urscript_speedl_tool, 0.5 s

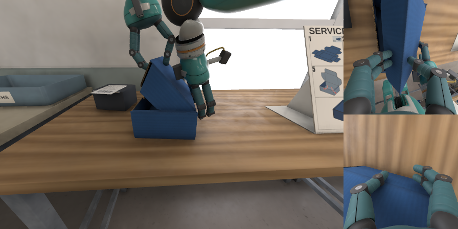R 80 139 347, 26 92 29, 20 24 -95, 53, tips 0 -36 146, 12 34 147, -12 34 147. L -38 30 381, 28 96 -1, 96 -28 -4, 31, tips 0 22 143, 12 -26 146, -12 -26 146. Base. Head -1 26. Camera 200, 0 44 90, 100 0 0

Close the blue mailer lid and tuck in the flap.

speedl(in_tool([0.000, 0.000, 0.000, 0.00, 0.00, 0.00]), a=5) # right
rq_move(149) # right
set_thumb([0.000, 0.001, -0.002]) # right
set_index([0.000, 0.000, 0.000]) # right
set_middle([0.000, 0.000, 0.000]) # right
speedl(in_tool([0.000, -0.003, 0.002, 0.00, 0.00, 0.00]), a=5) # left
rq_move(178) # left
set_thumb([0.000, 0.003, 0.002]) # left
set_index([0.000, -0.002, 0.001]) # left
set_middle([0.000, 0.000, 0.000]) # left
set_base([0.000, 0.000, 0.000])
set_head([0.00, 0.00])
